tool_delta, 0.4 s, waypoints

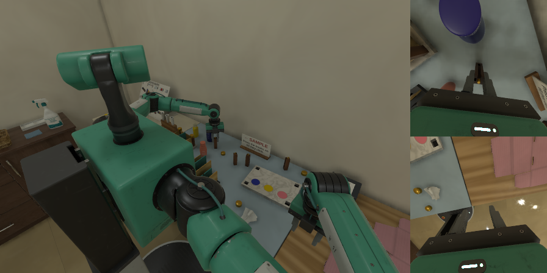R 264 570 297, 0 100 1, 68 0 -73, 50. L 25 703 989, 1 100 1, 100 -1 4, 19. Base. Camera 772, -3 56 83, 100 6 0

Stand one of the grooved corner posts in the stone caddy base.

R500500500 L491508415500500488481 B500500500
